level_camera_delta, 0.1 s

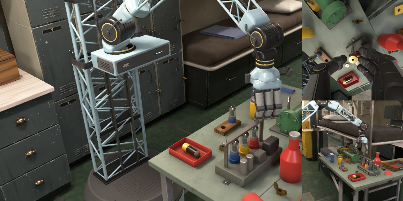R 342 656 1144, 0 100 0, 7 0 -100, 32, tips 0 -29 176, 30 26 178, 0 26 178, -30 26 178. Camera 826, -4 45 89, 100 9 0

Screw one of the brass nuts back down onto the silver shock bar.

R500500500500451500499t500500500i500500500m500500500r500500500
